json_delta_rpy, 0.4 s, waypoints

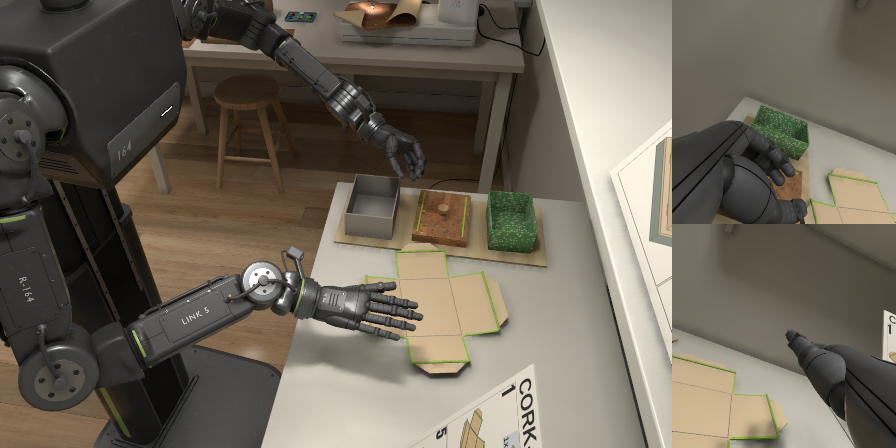R 500 -36 885, 50 35 -79, 86 -12 49, 24, tips 47 87 62, 22 118 84, 3 129 86, -15 121 82, -34 104 71. L 479 298 935, 40 -77 -49, -85 -51 11, 21, tips 12 -23 104, 18 -56 105, 3 -56 105, -10 -57 102, -23 -59 92. Base. Camera 632 -608 1602, -25 71 -66, 95 30 -3

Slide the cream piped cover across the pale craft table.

{"right": {"position": {"x": -3.1, "y": 58.7, "z": -33.5}, "rotation": {"roll": -10.2, "pitch": 9.6, "yaw": 15.4}, "index": {"index_x": 0.0, "index_y": -0.8, "index_z": -0.2}, "middle": {"middle_x": 0.0, "middle_y": 0.1, "middle_z": -0.1}, "ring": {"ring_x": 0.0, "ring_y": -0.4, "ring_z": -0.3}, "little": {"little_x": 0.6, "little_y": -1.3, "little_z": 0.8}}, "left": {"position": {"x": -16.1, "y": 19.8, "z": -0.2}, "rotation": {"roll": -0.4, "pitch": -4.2, "yaw": -18.0}, "thumb": {"thumb_x": 0.0, "thumb_y": 0.2, "thumb_z": 0.0}, "index": {"index_x": 0.0, "index_y": -0.6, "index_z": -0.7}, "ring": {"ring_x": 0.0, "ring_y": 0.2, "ring_z": 0.1}, "little": {"little_x": 0.0, "little_y": 0.5, "little_z": 0.4}}, "base": {"forward": 0.1, "left": -0.2, "turn_left": 0.0}}
